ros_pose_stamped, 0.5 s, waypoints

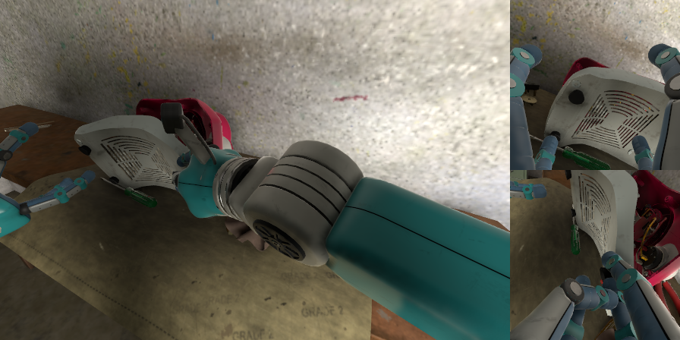R 379 256 138, 35 87 -34, 81 -47 -35, 0, tips 0 17 108, 18 0 130, 0 20 130, -16 0 131. L 322 475 136, 96 9 28, -23 -34 91, 117, tips 0 65 124, 65 0 124, 0 -65 124, -65 0 124. Head 26 31. Camera 157 39 327, 77 37 -52, 44 -90 0
right_pose: {position: {x: 0.3788, y: 0.2563, z: 0.1377}, orientation: {x: -0.755, y: -0.318, z: -0.405, w: 0.405}}
right_gripper: {position: 0.0000}
right_thumb: {thumb_x: 0.0000, thumb_y: 0.0174, thumb_z: 0.1076}
right_index: {index_x: 0.0179, index_y: 0.0000, index_z: 0.1304}
right_middle: {middle_x: 0.0000, middle_y: 0.0199, middle_z: 0.1301}
right_ring: {ring_x: -0.0162, ring_y: 0.0000, ring_z: 0.1306}
left_pose: {position: {x: 0.3220, y: 0.4751, z: 0.1362}, orientation: {x: 0.471, y: 0.373, z: 0.670, w: 0.435}}
left_gripper: {position: 0.1172}
left_thumb: {thumb_x: 0.0000, thumb_y: 0.0654, thumb_z: 0.1239}
left_index: {index_x: 0.0650, index_y: 0.0000, index_z: 0.1238}
left_middle: {middle_x: 0.0000, middle_y: -0.0652, middle_z: 0.1239}
left_ring: {ring_x: -0.0650, ring_y: 0.0000, ring_z: 0.1240}
head: {pan: 0.454, tilt: 0.550}

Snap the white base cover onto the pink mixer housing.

right_pose: {position: {x: 0.3789, y: 0.2565, z: 0.1377}, orientation: {x: -0.755, y: -0.318, z: -0.405, w: 0.406}}
right_thumb: {thumb_x: 0.0000, thumb_y: 0.0175, thumb_z: 0.1074}
right_index: {index_x: 0.0183, index_y: 0.0000, index_z: 0.1308}
right_middle: {middle_x: 0.0000, middle_y: 0.0118, middle_z: 0.1289}
right_ring: {ring_x: -0.0178, ring_y: 0.0000, ring_z: 0.1312}
left_gripper: {position: 0.0861}
left_thumb: {thumb_x: 0.0000, thumb_y: 0.0523, thumb_z: 0.1233}
left_index: {index_x: 0.0439, index_y: 0.0000, index_z: 0.1231}
left_middle: {middle_x: 0.0000, middle_y: -0.0441, middle_z: 0.1232}
left_ring: {ring_x: -0.0443, ring_y: 0.0000, ring_z: 0.1232}
